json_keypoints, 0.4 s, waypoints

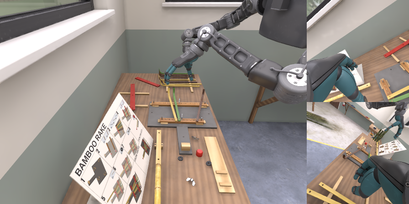R 354 -384 157, -1 0 -100, 18 98 0, 17, tips 15 31 124, 24 63 125, 6 63 125, -10 40 66. L 548 60 281, 0 0 -100, -100 0 0, 96, tips 15 12 123, 21 -106 124, 4 -106 125, -13 -107 122. Base. Camera 774 815 650, -12 -84 -54, -99 14 0
{"right": {"points": [355.1, -383.6, 276.5, 350.8, -402.1, 156.6, 357.4, -365.5, 156.5], "thumb": [15.3, 30.6, 124.1], "index": [23.6, 63.1, 125.1], "middle": [6.0, 62.6, 125.3], "ring": [-9.7, 40.0, 66.1]}, "left": {"points": [547.9, 59.7, 400.7, 489.9, 59.7, 280.7, 605.9, 59.7, 280.8], "thumb": [15.1, 12.0, 123.1], "index": [21.1, -105.7, 124.2], "middle": [4.0, -106.2, 125.3], "ring": [-12.6, -106.9, 121.5]}, "base": [0.0, 0.0, 0.000]}

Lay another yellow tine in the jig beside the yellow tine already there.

{"right": {"points": [355.6, -384.4, 130.8, 352.3, -403.0, 10.8, 358.9, -366.7, 10.7], "thumb": [15.4, 30.5, 124.1], "index": [23.6, 63.2, 125.1], "middle": [6.0, 62.6, 125.2], "ring": [-9.7, 40.4, 65.9]}, "left": {"points": [547.6, 60.0, 400.6, 489.6, 60.0, 280.6, 605.6, 60.0, 280.6]}}
